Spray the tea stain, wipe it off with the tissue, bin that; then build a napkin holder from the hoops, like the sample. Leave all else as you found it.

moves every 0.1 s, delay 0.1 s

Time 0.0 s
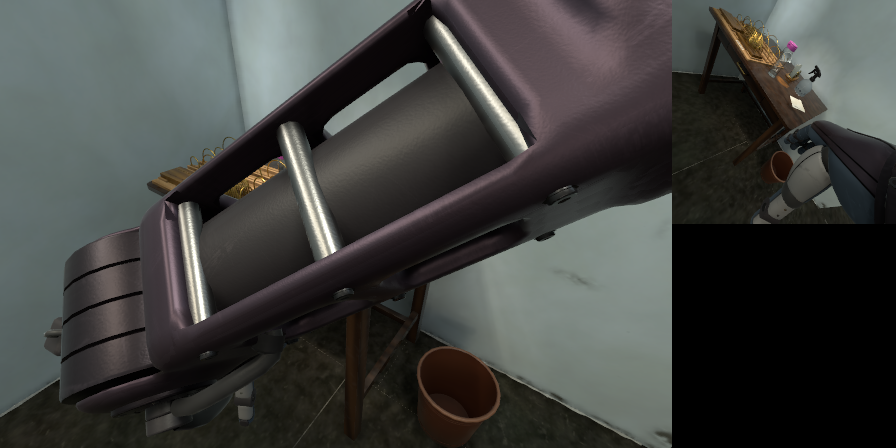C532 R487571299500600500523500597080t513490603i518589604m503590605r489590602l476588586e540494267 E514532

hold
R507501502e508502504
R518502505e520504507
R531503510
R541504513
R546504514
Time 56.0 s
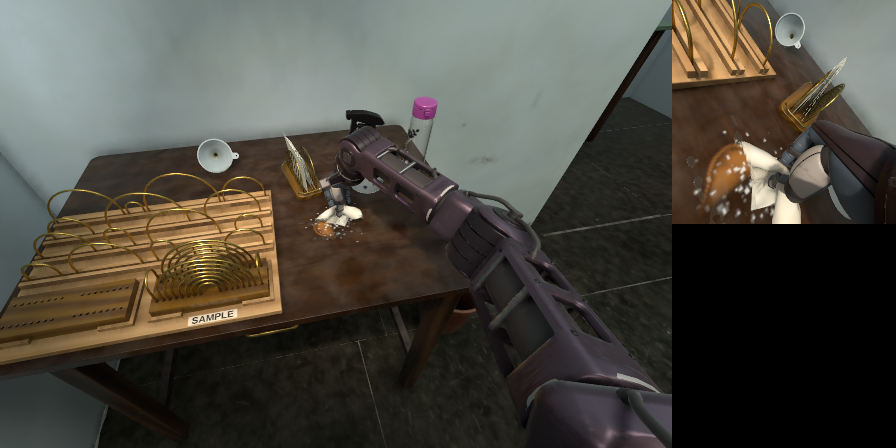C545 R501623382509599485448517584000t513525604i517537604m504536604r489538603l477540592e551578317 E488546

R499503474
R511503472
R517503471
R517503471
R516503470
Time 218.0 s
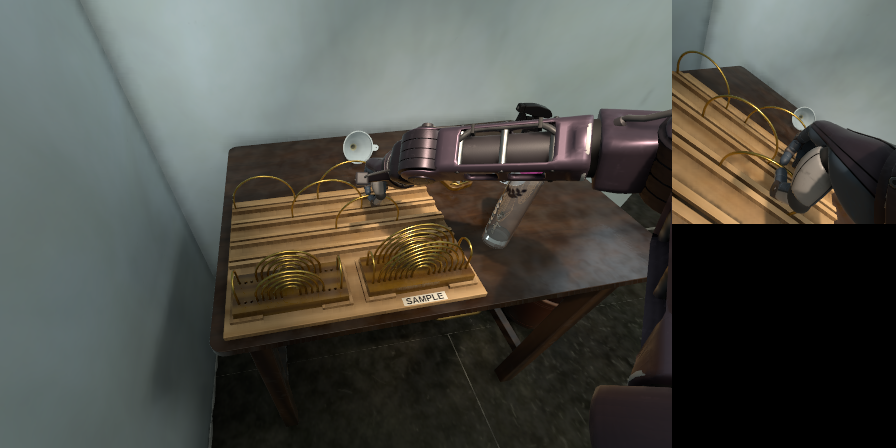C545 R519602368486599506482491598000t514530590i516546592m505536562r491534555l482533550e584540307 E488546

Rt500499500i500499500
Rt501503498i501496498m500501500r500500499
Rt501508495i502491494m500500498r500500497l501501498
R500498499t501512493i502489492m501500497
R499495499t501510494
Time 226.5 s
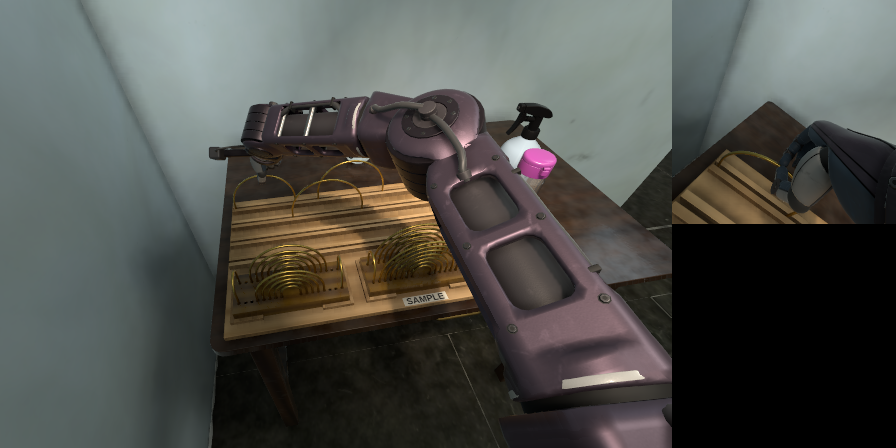C545 R463601383487599506481491598000t515531590i516543591m506536561r492534555l482533549e528544320 E488546

R499483499t502511495i502490494m500500497r500500498l501500498
R499470498r500500498
R500456498m500500497r500500498l500500498
R501448495t502511494r500500498l500500498e505472494
R505453481500500501500e516466493
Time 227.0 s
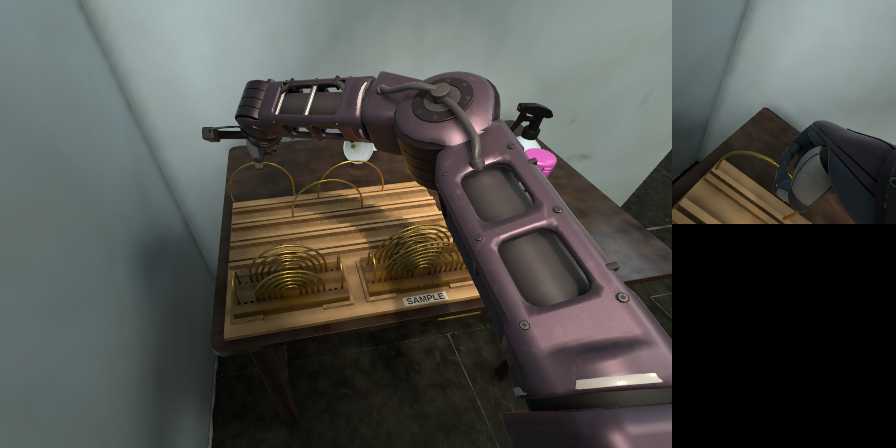C545 R464591383487599506481491598000t514532590i516543591m506536557r492533551l483533546e530538319 E488546

R511467464i502489493m500500498r500500498l500500498
R516483452
R518494447
R518501444m500501499r499501499l500501499e531479490
R518502443e526480489
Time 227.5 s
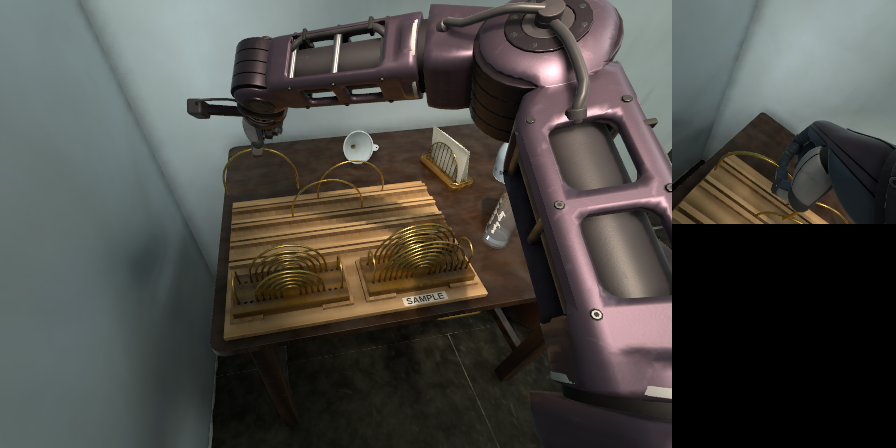C545 R470576365486599507482490598000t514532590i516543592m506536554r492533549l482533544e543523315 E488546

R518502443e523483489
R518502443e520486489
R518502443r500501499l500501499
R517504445
R514518454
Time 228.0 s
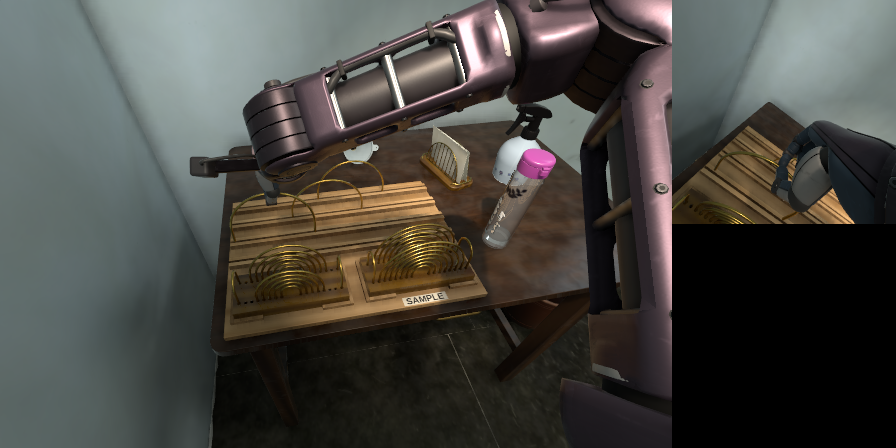C545 R479577337485599507482490598000t514532590i516543592m506537553r491534548l482534543e555515309 E488546

R509532467e492503503
R504536482e485503505
R501530493e486506506
R499519498
R500511499
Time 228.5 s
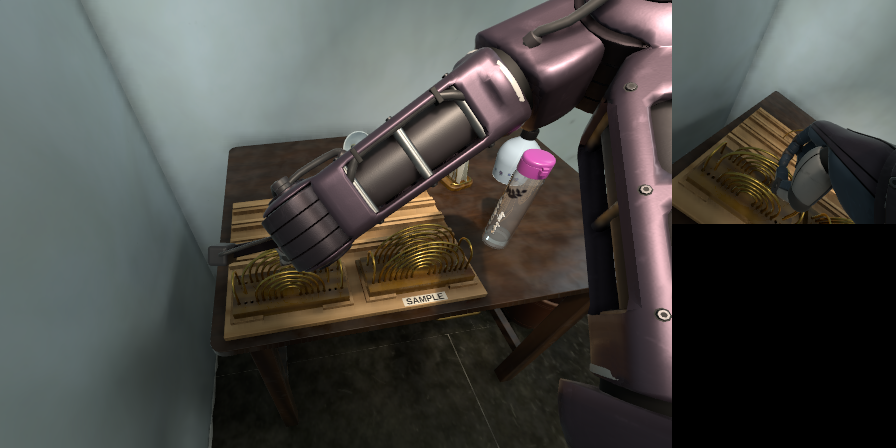C545 R484590323486599507482491598000t514532590i516543592m506537553r491535547l482535542e553516311 E488546

R500504499
R499502499
hold
hold
hold
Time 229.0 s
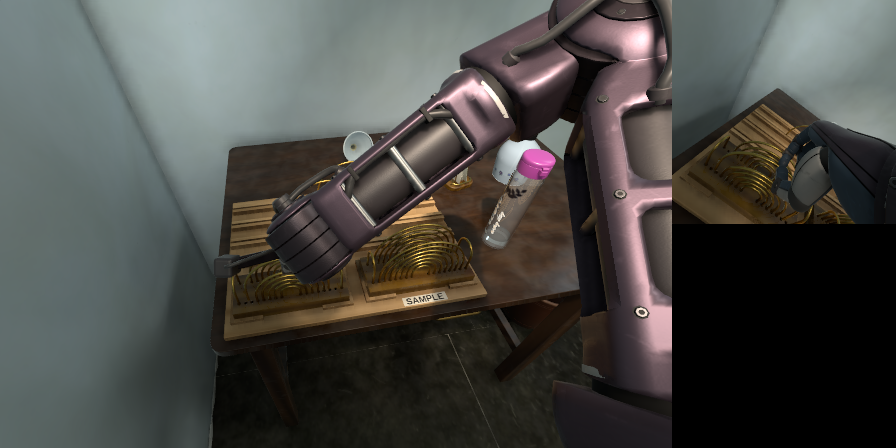C545 R484593323486599506482491598000t514532590i516543592m506537553r491535547l482535542e552518312 E488546

R499502500502500499500
R500505500503501498500
R500506500
R499505500
R499504499
R499504499
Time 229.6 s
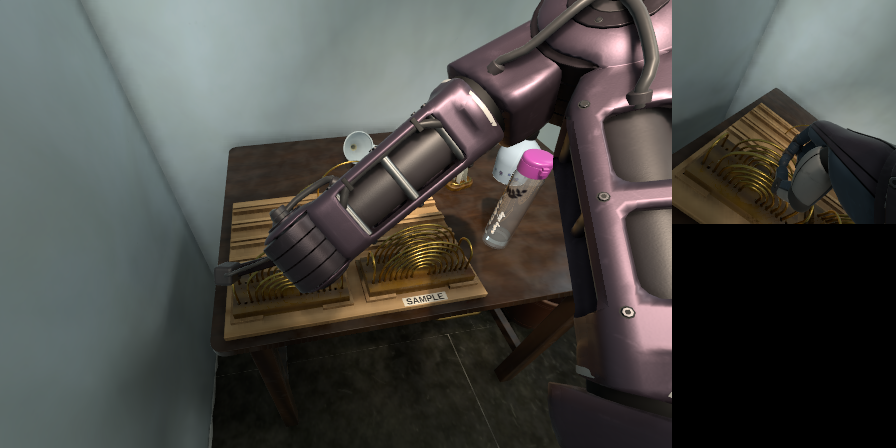C545 R484595323487599509482489598000t514532590i516543592m506537553r491535547l482535542e550519313 E488546

R499504499
R499503499501500500500
hold
R500500499
hold
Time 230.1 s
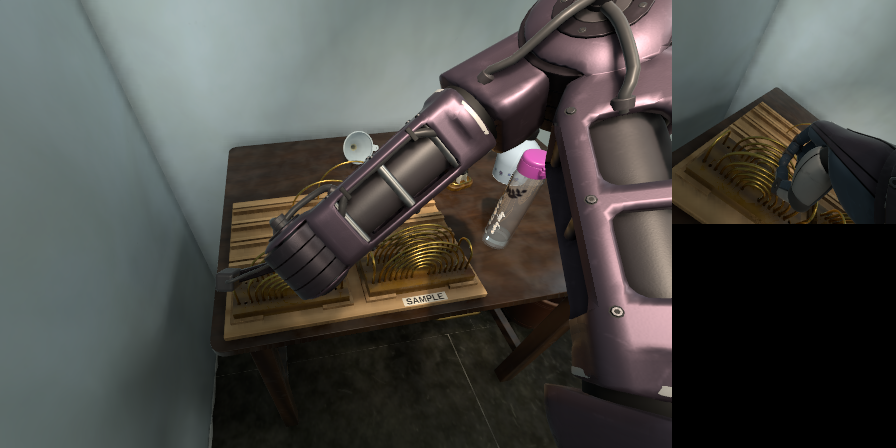C545 R484597323487599510482488598000t514532590i516543592m506537553r491535547l482535542e549521314 E488546

hold
hold
R499503499
R499506499
R499507500
R499505500t502508495i502492494r500501500
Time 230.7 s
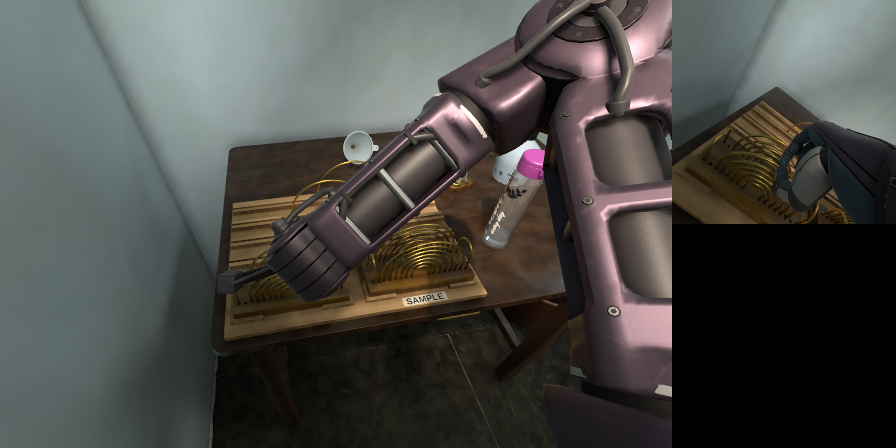C545 R484598323487599510482488598000t514532590i516543592m506537553r491535547l482535542e549522314 E488546

Rt500503498i500497498
Rt500499500i500501500r500499500
Rt500497500i500503500r500499500
Rt500495500i500505500
Rt500492500i499510500m500499504r500500503l501498502
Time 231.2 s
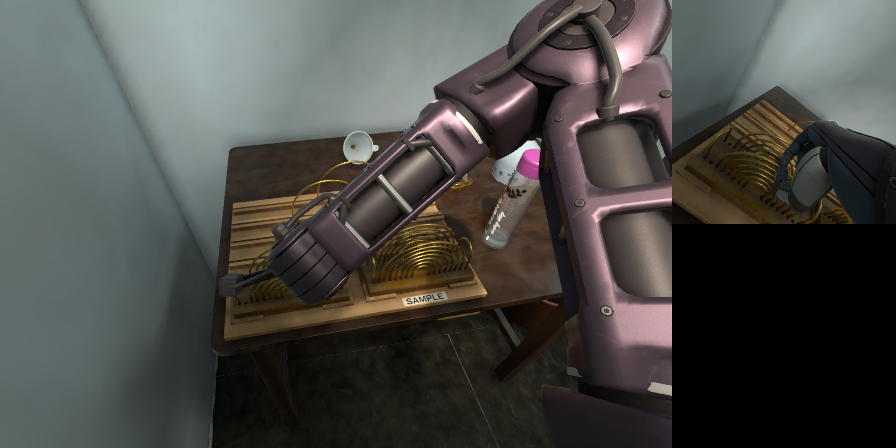C545 R484600324487599510482488598000t514531590i516544592m506537553r492535547l482535542e548523315 E488546

R499500499t500495500i499508500m500499506r500499503l500498505
Rt500499500i499505500m500499506r500499506l500499504
R499498499t500500501i499503500m500500505l500500502
R500488502m499500504l500500503
R503478508r500500503l500500502e513483490
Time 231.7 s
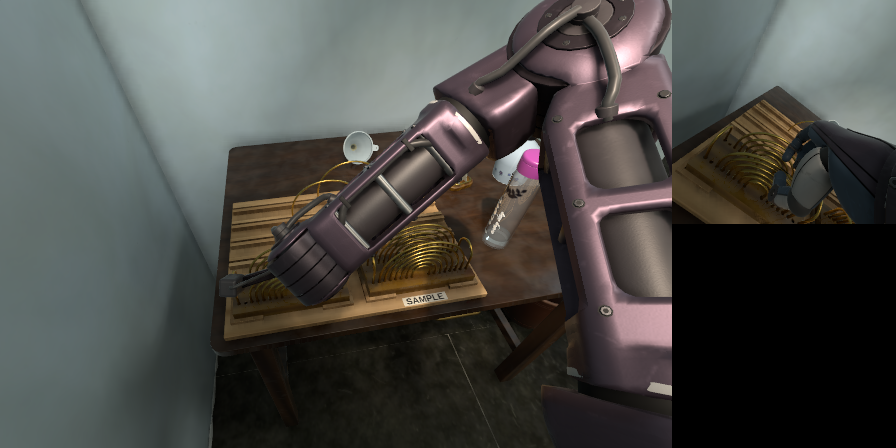C545 R484599323487599510482488598006t514525590i515553592m506536560r492533553l482533547e548523315 E488546

R510481525r500500502l500500502e524488490
R516489541499500500500l501500501e531498493
R519496551l501500502
R520497552l500500501e530516499
R520497552500499500500l500500501e526518500
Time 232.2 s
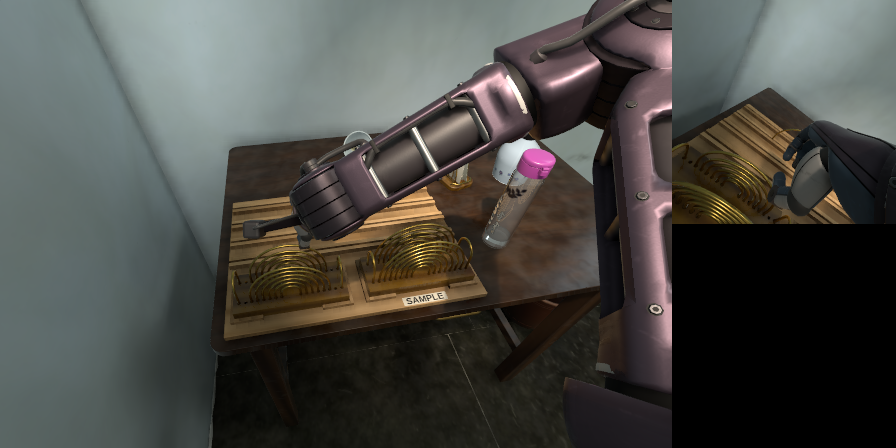C545 R490592338487599508482489598008t514525591i514555592m505536562r492533555l482533549e560520311 E488546

R520496552e521519501
R520497551500500500500e514517502
R520497551
R520497551500500500500
R519497551
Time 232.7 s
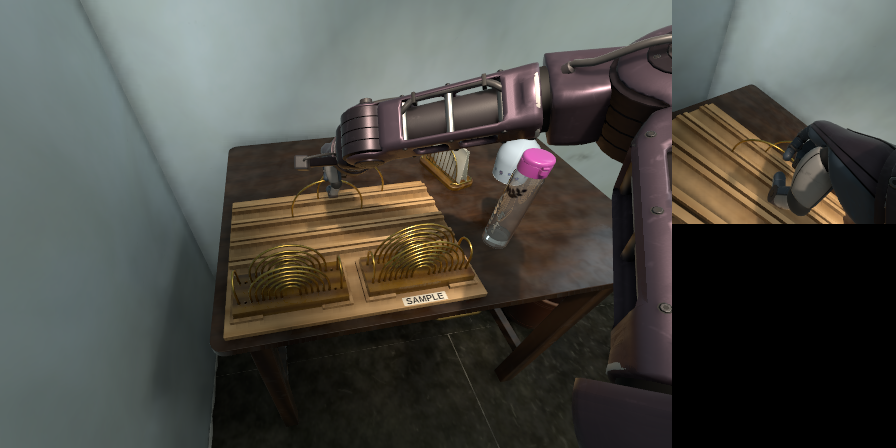C545 R500591365487599507482491598008t514525591i514555592m505536562r492533555l482533550e569528312 E488546

R519496551500500500500
R518498548500500500500
R513506534500500500500
R506514518
R501514506
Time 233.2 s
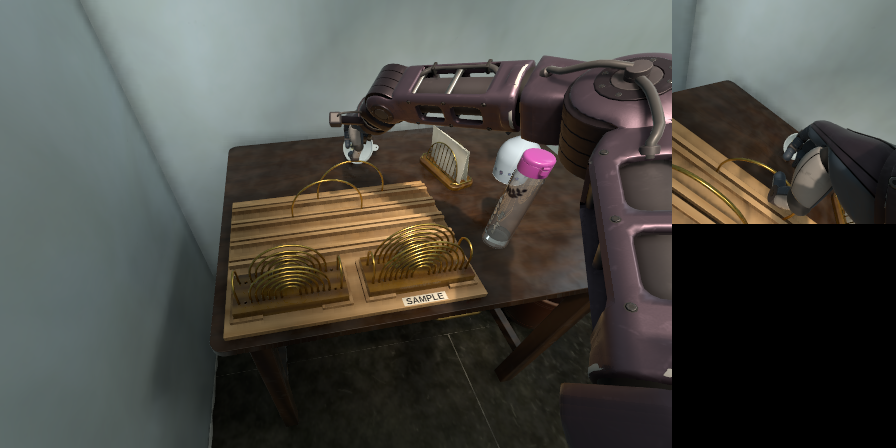C545 R510591390487599506481492598008t514525591i514555592m505536562r492533555l482533550e565535315 E488546

R500510501e497503502
R499504499
R499501499
hold
hold
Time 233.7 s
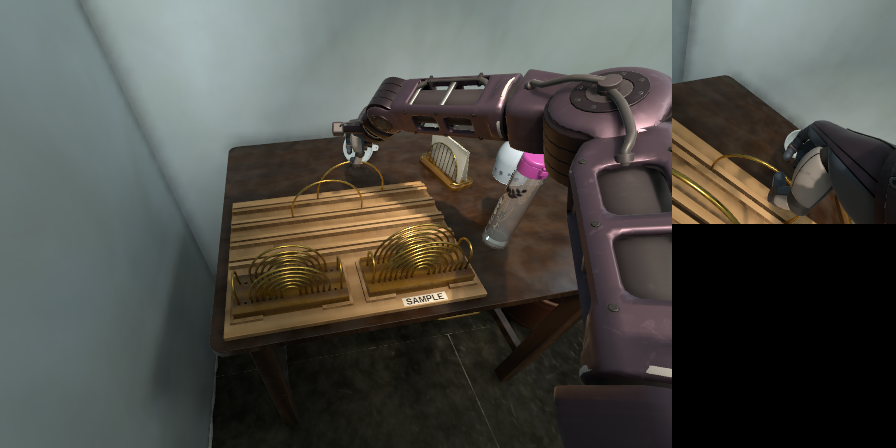C545 R510596392487599506481491598008t514525591i514555592m505536562r492533555l482533550e563538316 E488546

hold
R500503498
R501507498
R501508498
R500505498t501504499i501495500
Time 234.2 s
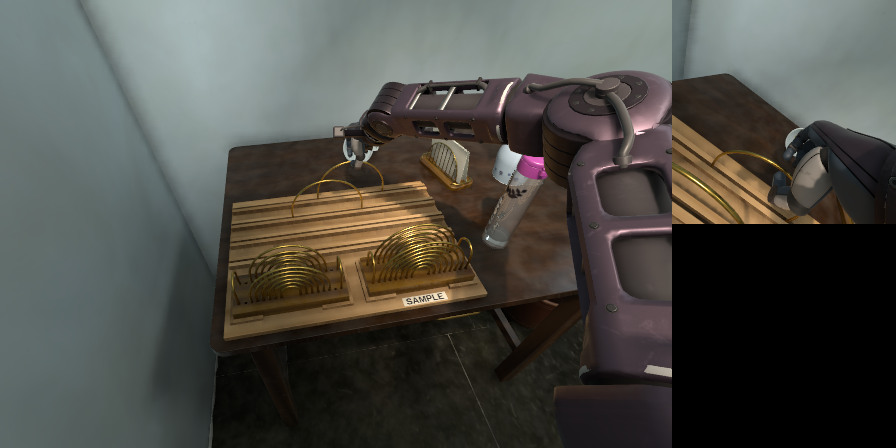C545 R511598392487599506481491598008t514525591i514555592m505536562r492533555l482533550e564538317 E488546

R499502499
R499501499i500495500
Rt500502500i500495500
Ri501495500
Rt500501500i501495500
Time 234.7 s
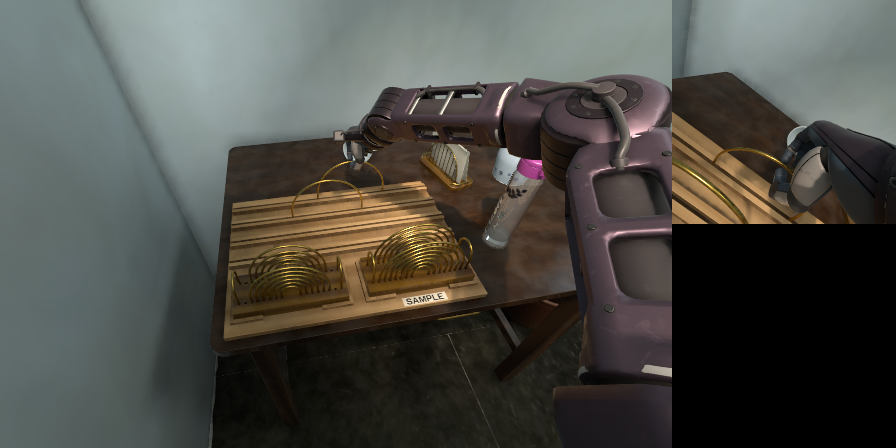C545 R511599392487599506481491598001t515529590i515549592m505536562r492533555l482533550e564539317 E488546

Rt500503500i501495499
Rt500504500i500496499
hold
Rt500501499i500498499
Rt500505496i501493496m500501498r500501498l500500498
R500498499t501509494i502489493m501500497r500500497
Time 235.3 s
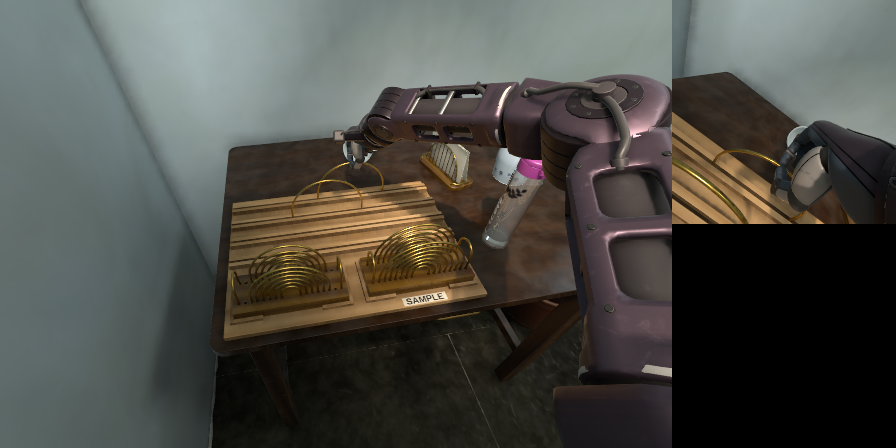C545 R511599392487599506481491598000t515531591i516544592m505536562r492533555l482533550e564539317 E488546

R500494499t501510494l501500498
R499483499t501511494i502490493m500500497r500500498l501500498
R499469499r500500498
R499454498i502489493m500500497r500500498l500500498
R498445496t502511494m500500497r500500498l500500498e501475492
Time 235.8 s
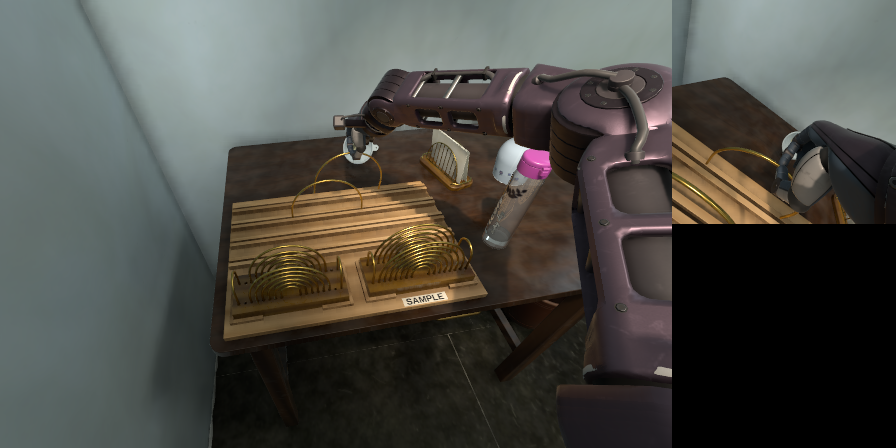C545 R511591392487599506481491598000t515532590i516543591m505536558r492534552l483533547e564537316 E488546

R493449486e502472490
R486459473m500500498r500500498l500501498e504472488
R479479459
R475495449m500501498r500501498l500501498
R473505446
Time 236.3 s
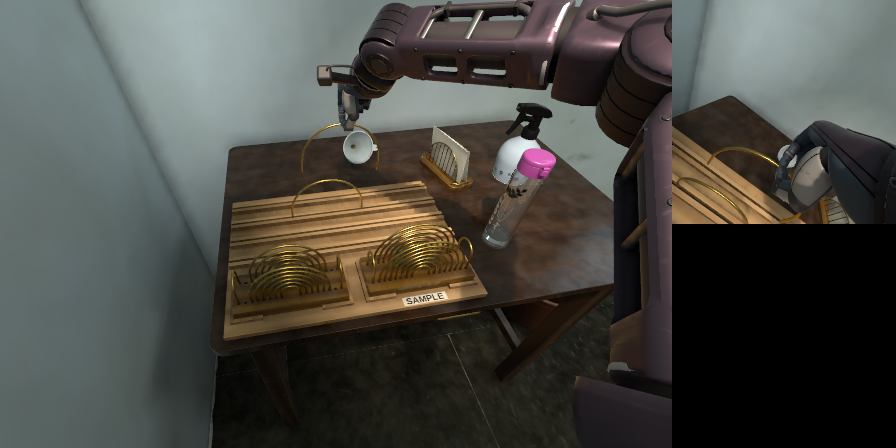C545 R505572379487599507481491598000t515532590i516542591m505536554r492533549l482534544e566523311 E488546

R472507445
R472507446e494485494
R472507446r499501499l500501499e489484495
R473506445
R473507447
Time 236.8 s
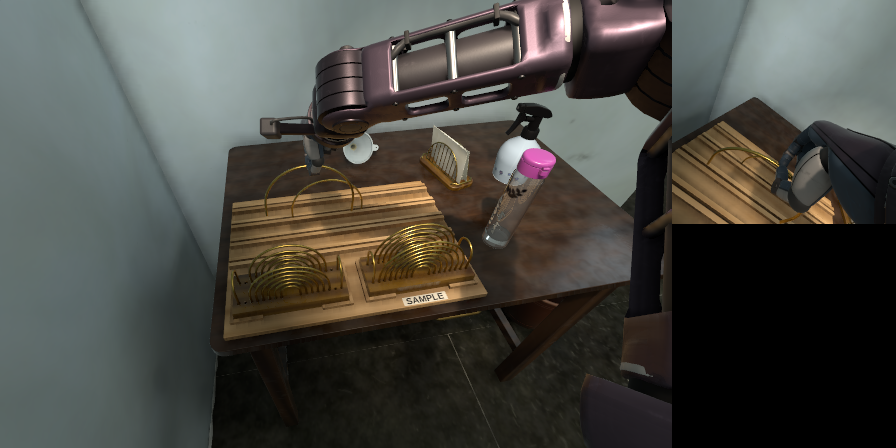C545 R491575352487599507482491598000t515532590i516542591m505537553r492535547l482535543e565516307 E488546

R476515452
R480524461
R487529476e481508510
R495527491e488511509
R499519498
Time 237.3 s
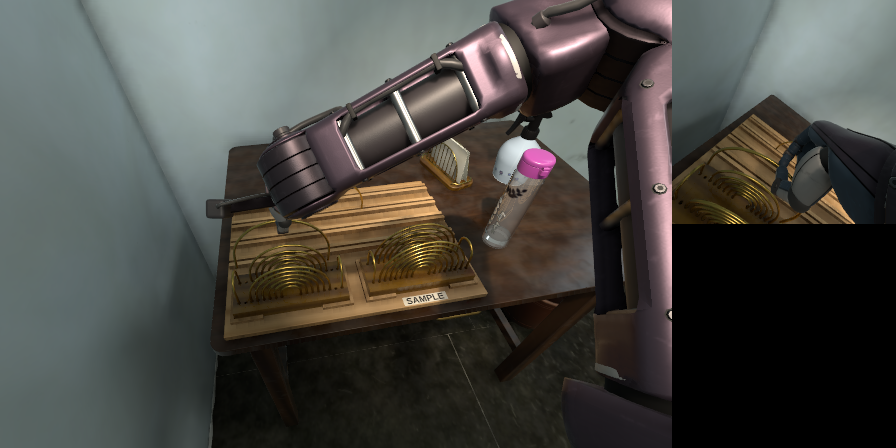C545 R482585333487599507481491598000t515532590i516542591m505537553r491535547l482535543e555515310 E488546

R500511499
R499505499
hold
hold
hold
R499504500501499496500
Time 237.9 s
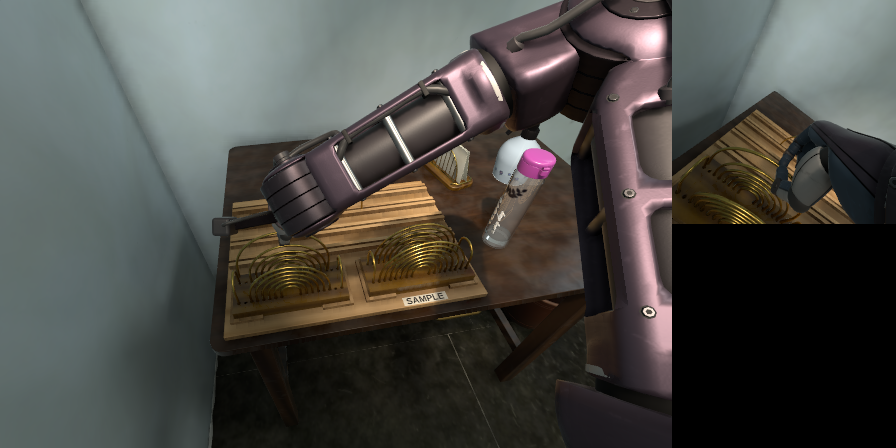C545 R482590333487599506481491598000t515532590i516542591m505537553r491535547l482535543e553518312 E488546

R498508501502499493500
R497508500502499494500
R498506500
R500504499
R500503499
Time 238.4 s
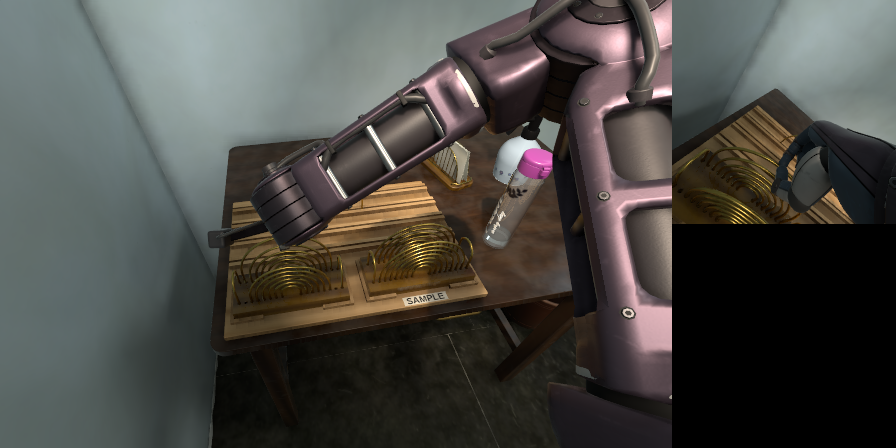C545 R482593333494599508479491597000t515532590i516542591m505537553r491535547l482535543e549518312 E488546

R500503499
R499503499
hold
hold
hold
R499503499
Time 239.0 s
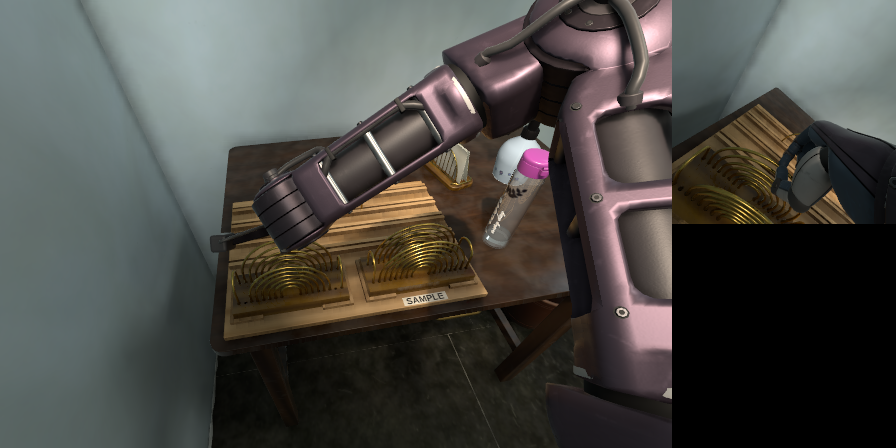C545 R482594333494599508479491597000t515532590i516542591m505537553r491535547l482535543e549520313 E488546

R500506499
R500506500
R500504500t502509496i502492495r500501500
R499502499t501503499i501497499
Rt500499500i500501500r500499500
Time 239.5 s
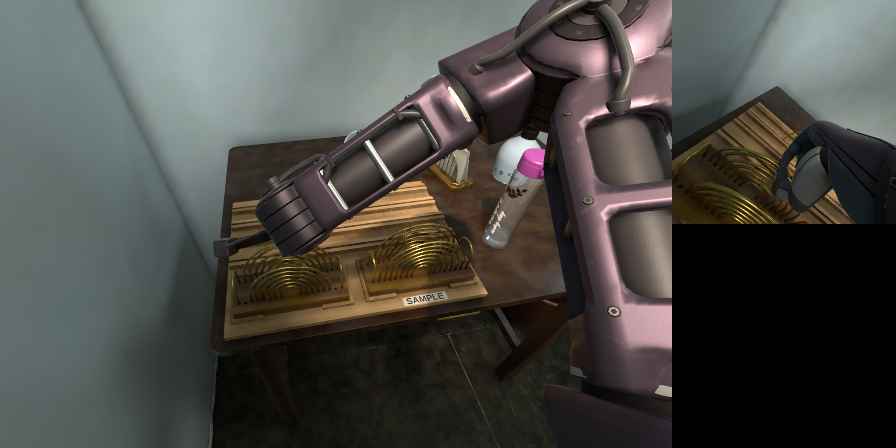C545 R482597333493599508479491597000t515532590i516542592m505537553r491536547l482535543e549521314 E488546

Rt500497500i500503500r500499500
Rt500494500i499505500
Rt499492501i498511500m500499504r500499503l500499503
Rt500494500i499508500m500500505
Rt500500501m500500505r500499506l501498505
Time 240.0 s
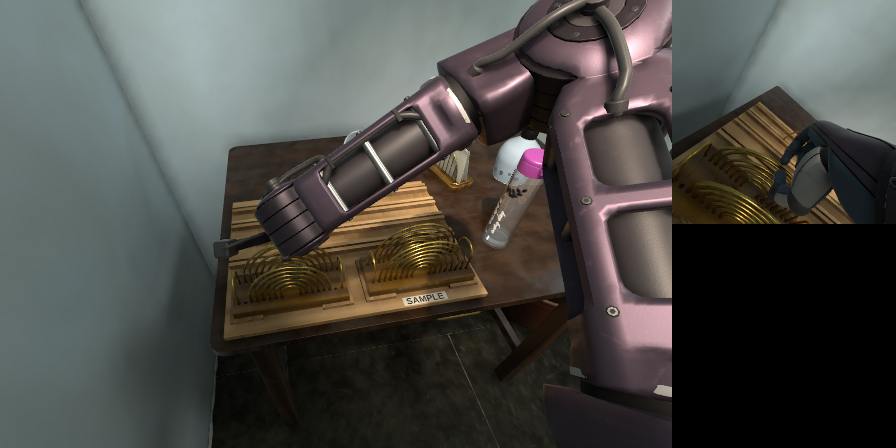C545 R482597333493599508479491597005t514525591i515550592m505537555r491534548l482535544e548521314 E488546

R499498500t500501500i500503500m500500505l500499502
R500488502t500501500m500500504l501498503e502490495
R502479507m500500504r500501503
R508481522500500501500r500500502l501499502
R514490538499501502500
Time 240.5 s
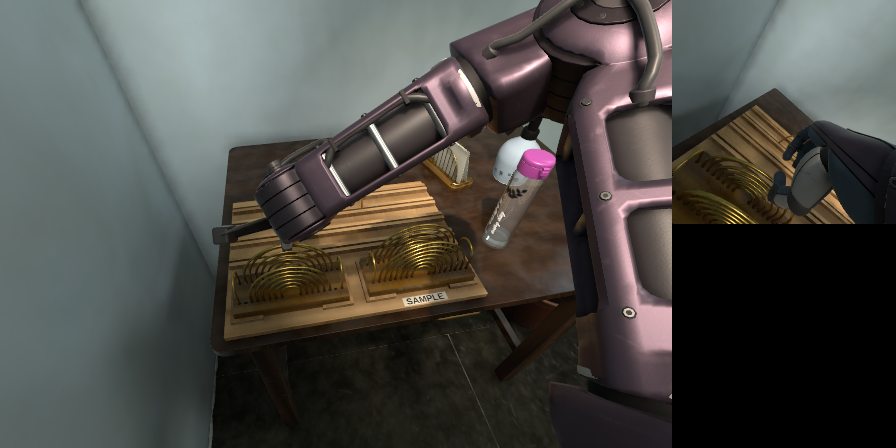C545 R483592336493599508479491597008t514525591i515555592m505537562r492534554l482532548e550518312 E488546

R518496547499501502500r500500501e522508500
R519498548500500502500l500501501
R518498548500500502500e519518503
R518498548500501503500e515521505
R518498549500501503500
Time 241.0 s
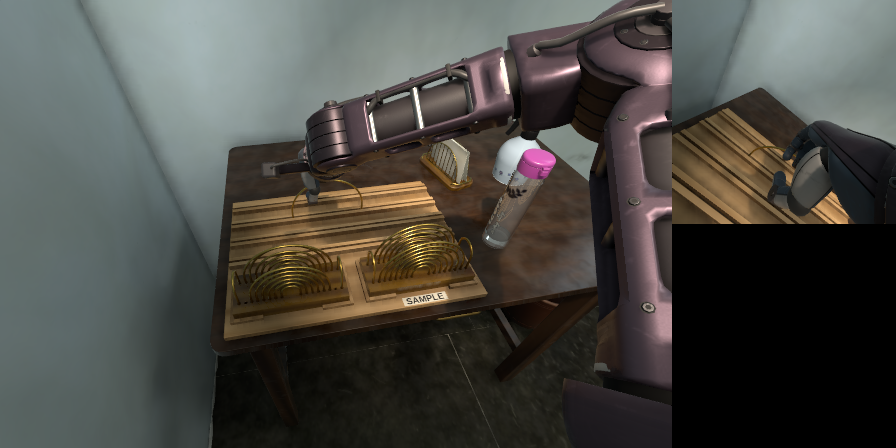C545 R492590360490599506480492598008t514525591i515555592m505537562r492534556l482533550e560523313 E488546

R517499546
R511507531500500501500
R505515515
R501515505
R500509500
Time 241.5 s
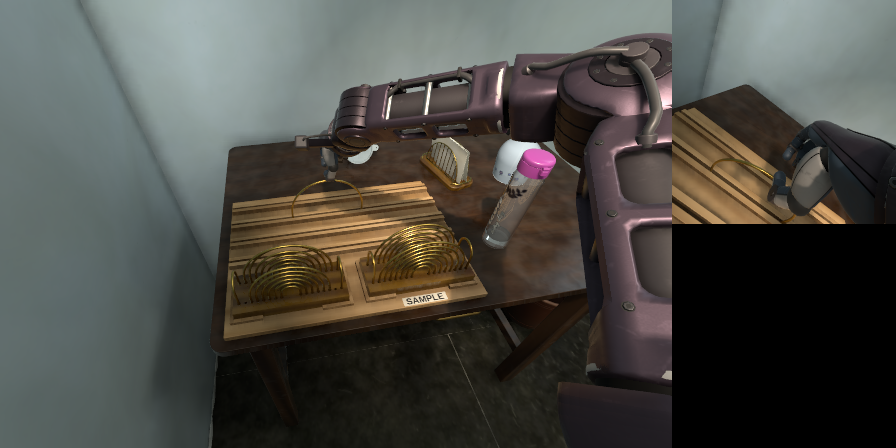C545 R498594376487599505481492598008t514525591i515555592m505537562r492534556l482533550e562531315 E488546

R499504499
hold
R499500499
hold
hold
R500505498501500501500
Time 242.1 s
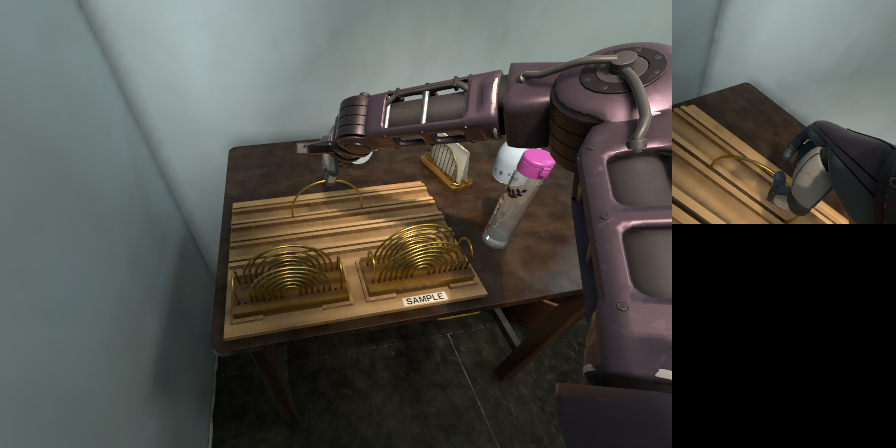C545 R498596377487599506481492598008t514525591i515555592m505537562r492534556l482533550e562533316 E488546

R500509498
R500509498
R500505499500501500500t500504500i500495500e497500501
hold
R499500499i500495500
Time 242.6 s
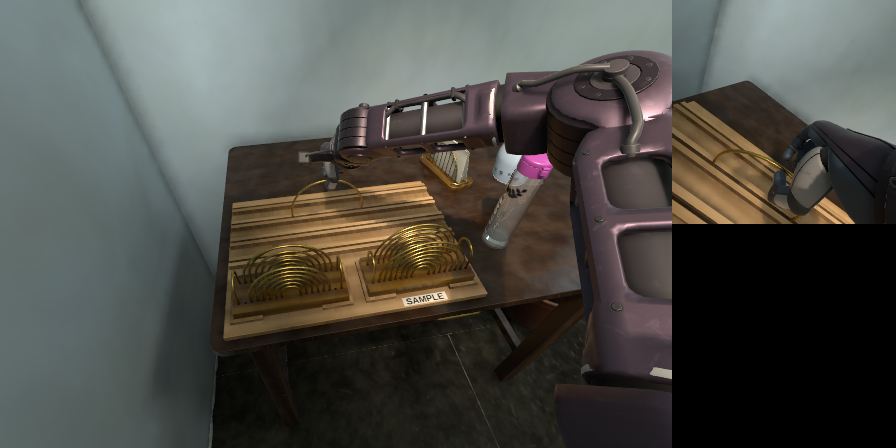C545 R498599376486599507482491598006t514526591i515553592m505537562r492534556l482533550e562534316 E488546

R499500499t500502500i501495500
Ri501495500
Rt500502500i501495500
Rt500503500i500495500
Rt500504500
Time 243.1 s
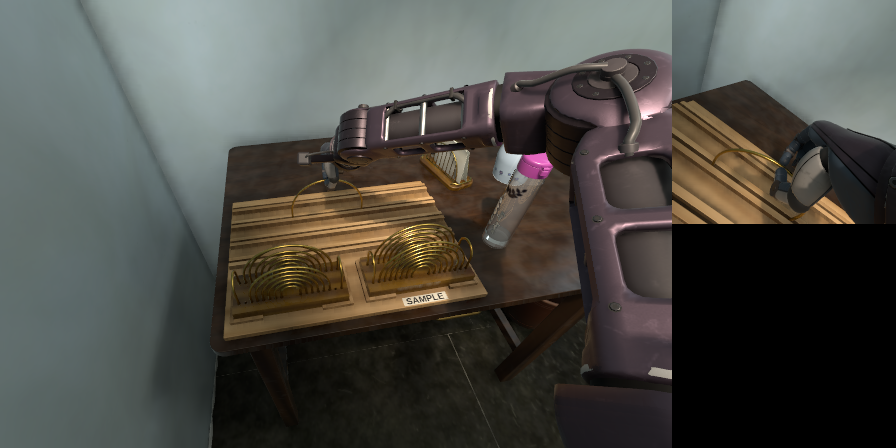C545 R498599376486599507482491598000t515530591i516545592m505537562r492534556l482533550e562534316 E488546

Rt500500499i500499499
Rt501504497i501495496m500500499r500500499l500500499
R499499499t501508495i502491494m500500497r500500497l500500498
R499498499t501511494i502489493
R499494499i502491494m500500497l501500498
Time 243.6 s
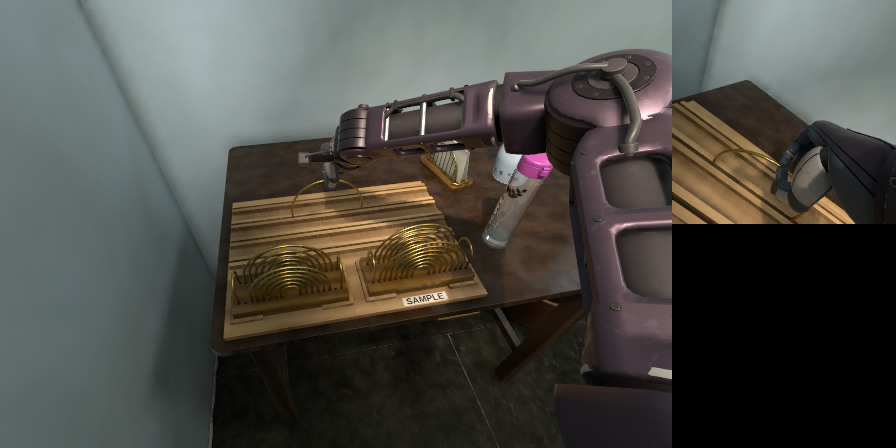C545 R498599376486599507482491598000t515532590i516543591m506537561r492534554l482533549e562534316 E488546

R499483498t502511494i502490494m500500497r500500498l501501498
R498471495r500500498
R494465479t502511494m500500497r500500498l500500498
R490467462r500500498l500500498e509474487
R487470451e506473486
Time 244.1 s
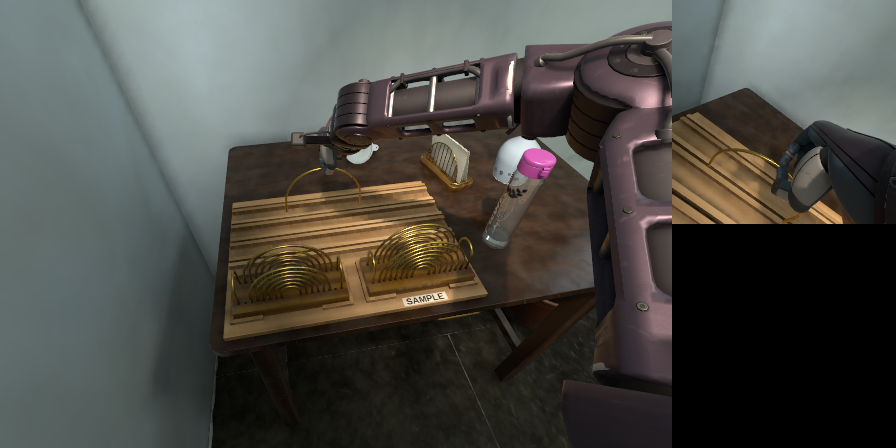C545 R497588371486599507482491598000t514532590i516542591m506537557r492534551l482534546e564529314 E488546

R485473446m500500498r500500498l500500498e503474487
R484475445e501476487
R484476445e497476487
R485477446m500501498r500501498l500501499e494476487
R485478445e491475487
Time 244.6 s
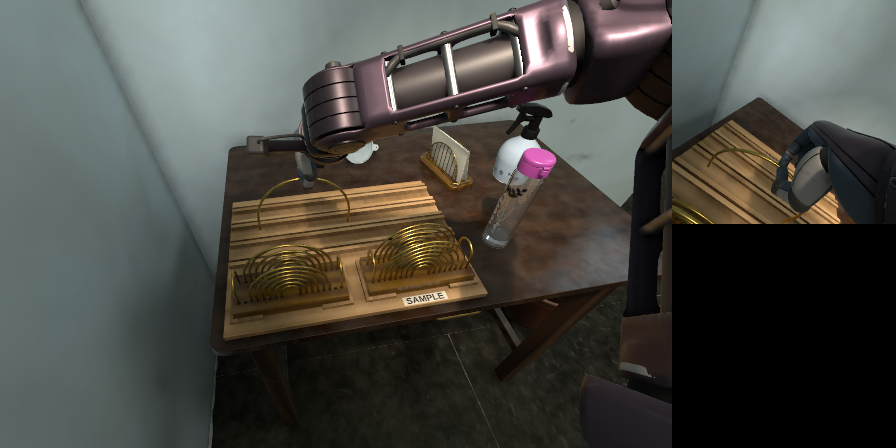C545 R490574345486599507482490598000t514532590i516542591m506537554r492534549l482534544e565516307 E488546

R485487446e487478489
R486500451e482485494
R490524469e481501506
R495544487t502512494r500501500l500501500e482517518
R498547497e485523520
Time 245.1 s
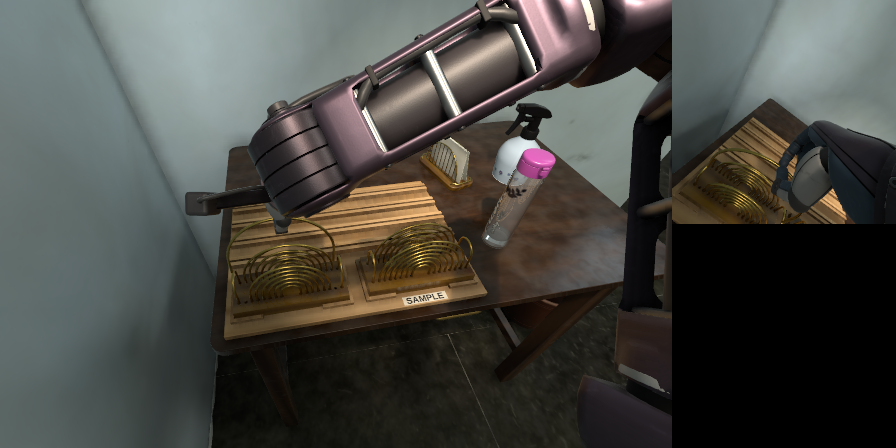C545 R484576324486599507482490598000t514532590i516542591m506538553r492535547l482535543e558507304 E488546

R499536499e489520516
R499521498
R499510499
R499504499
hold
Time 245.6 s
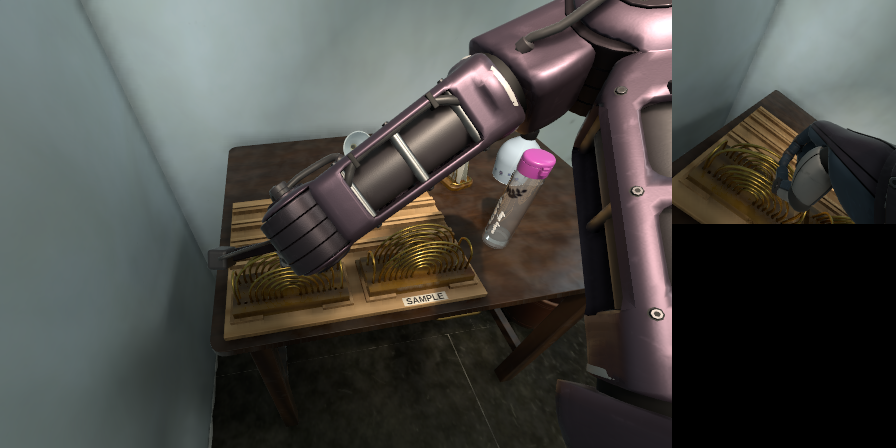C545 R484590323486599507482491598000t514532590i516542592m506538553r492535547l482535543e552516311 E488546

hold
hold
R499503500501500497500
R499507501502500495500
R499508501
R499506500
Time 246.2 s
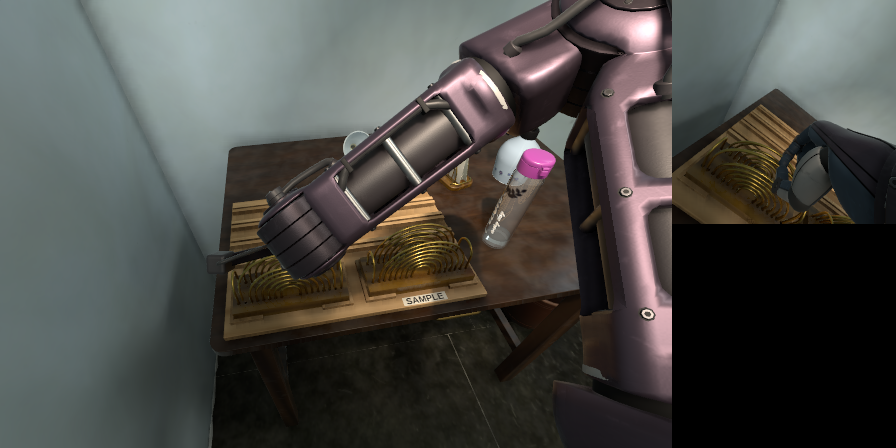C545 R484591323489599508482490598000t514532590i516542592m506538553r492535547l482535543e550517311 E488546

R500504499
R500504498
R499503499
R499503499
hold
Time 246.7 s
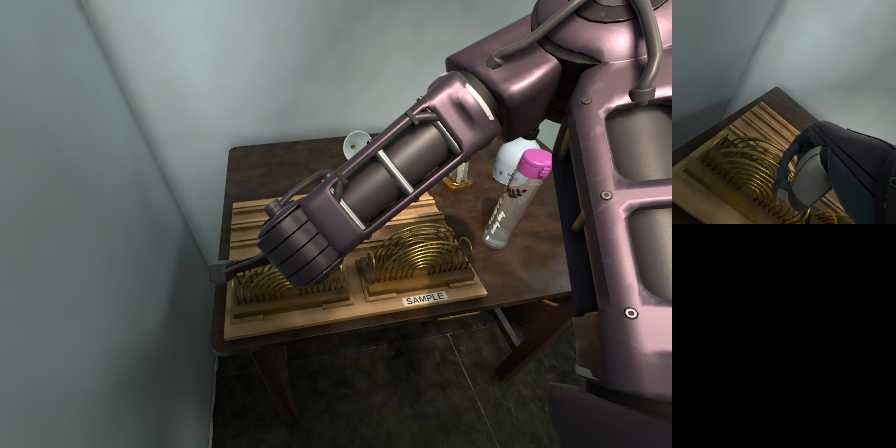C545 R484594323490599508482490598000t514532590i516542592m506538553r492535547l482535543e549518312 E488546

hold
hold
R499503499
R499506500
R499506500
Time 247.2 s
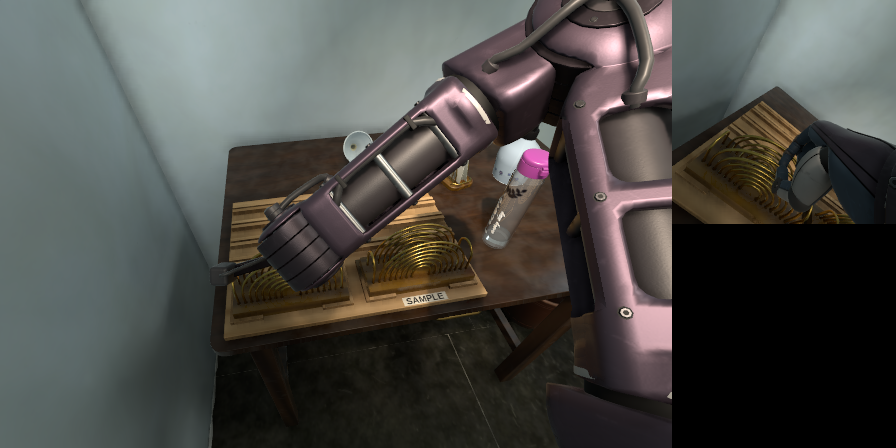C545 R484595323490599508482490598000t514532590i516542592m506538553r492535547l482535543e549519313 E488546

R499504499t502509495i502492495
R499502499t501503498i501497498
Rt500499500i500501500
Rt500497500i500503500
Rt500495500i499505500
Rt500492500i498510500m500499504r500500501l501498502
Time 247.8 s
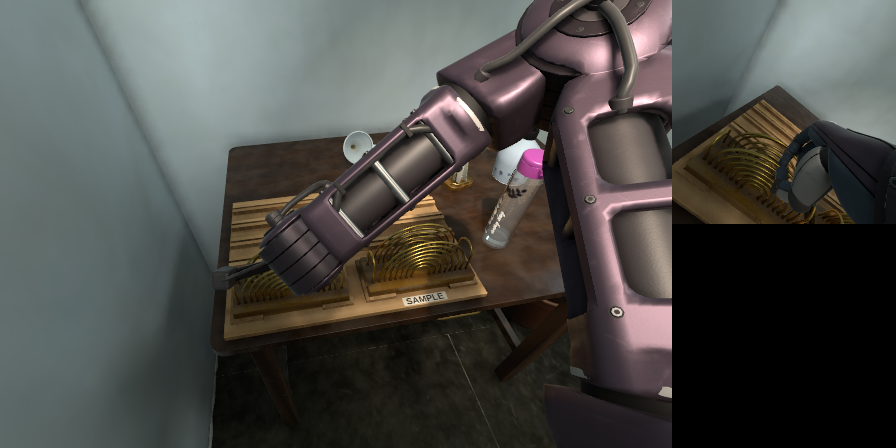C545 R484597323490599508482490598000t514531590i516544592m506538553r492535547l482535543e548521314 E488546

Rt500494500m500500505r500499505l500499502
Rt500499500i499505500m500500505r500500504l500499504
R499498499t500500501i500503500m500500505r500499502l500499502
R499488499i500501500m500499504r500500502l501498503e502489494
R500475499t499494500i499506500m500499504l501499503e506480488
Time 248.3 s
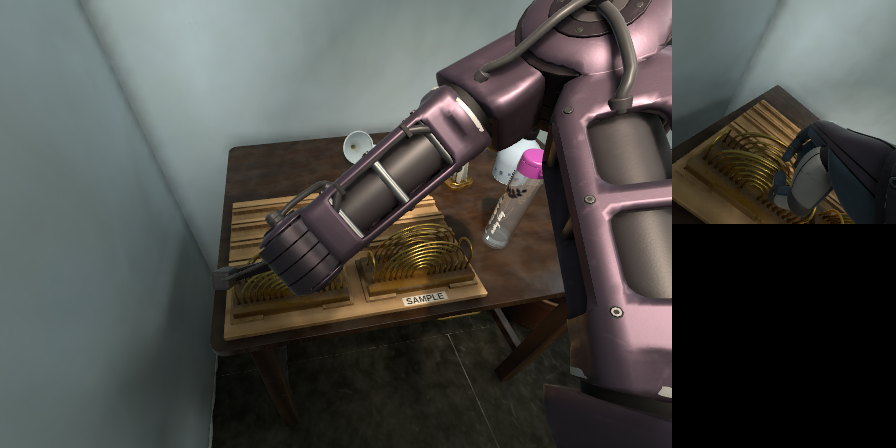C545 R484597323490599508482490598007t514525590i515553592m506537558r492535551l482534546e548521314 E488546

R502464498500501500500t499484502i498517502r500500503l500500503
R504461496500503500500t499484503i498517503l500500502
R507467495500508499500t499487502e504471479
R509476495500514499500r500500501e494469477
R510481494500517500500i500501500r500499501e490469476
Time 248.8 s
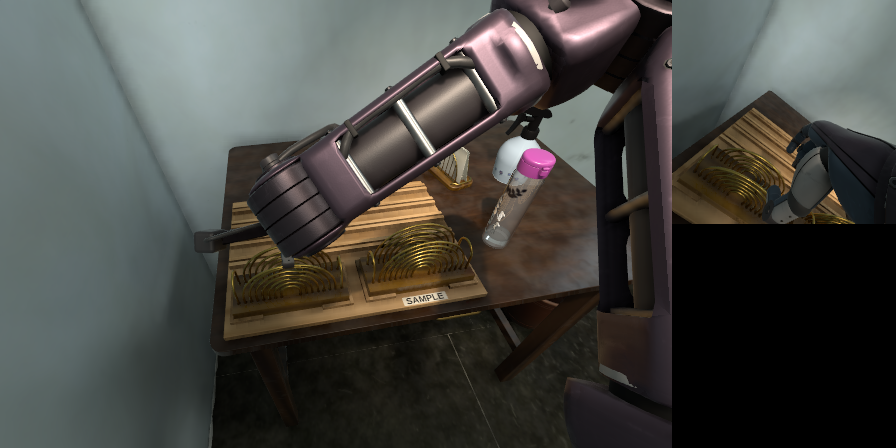C545 R486581322491599509487490599031t513509593i513571595m506536562r492534554l482533550e552509306 E488546

R511484493500517500500e491473477
R510487494500514500500e493479480
R508490496500511499500e494484483
R504494498500507499500e494489488
R502496498e496492491
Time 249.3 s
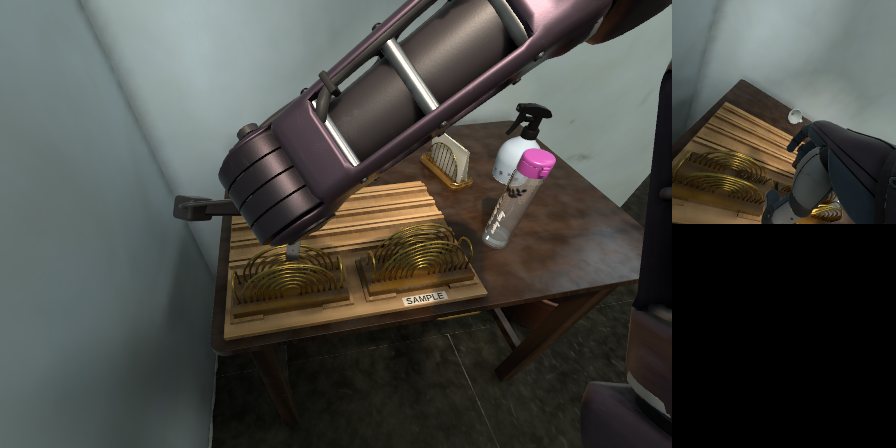C545 R492573320493599511513490599034t513507593i513572595m506536562r492534555l482533550e549496295 E488546

R500498499500501500500e498495495
hold
hold
hold
hold
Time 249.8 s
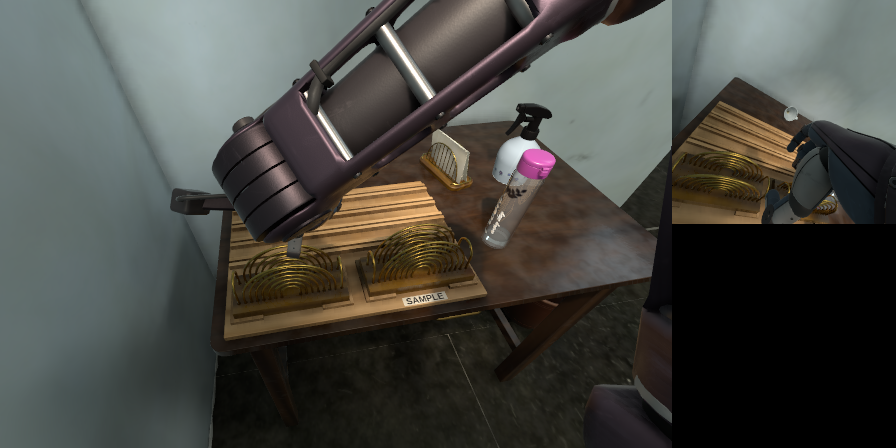C545 R492573320494599511516490598034t513507593i513572595m506536562r492534555l482533550e548494293 E488546

hold
hold
hold
hold
hold
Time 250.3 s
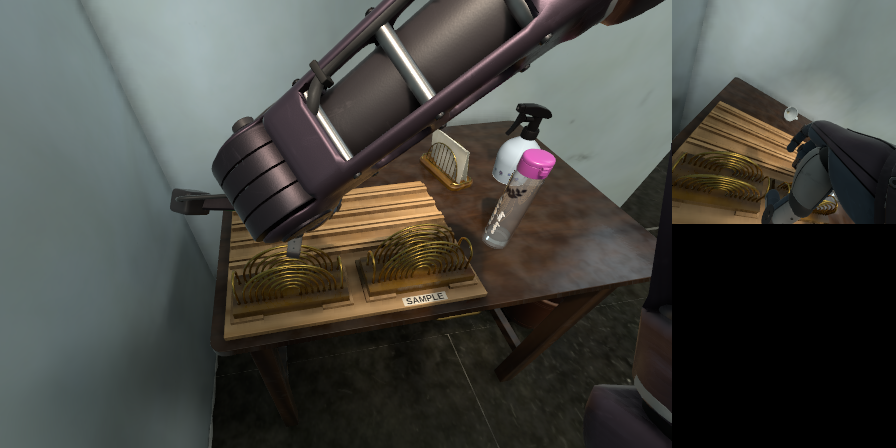C545 R492573320494599511516490598034t513507593i513572595m506536562r492534555l482533550e548494293 E488546

done
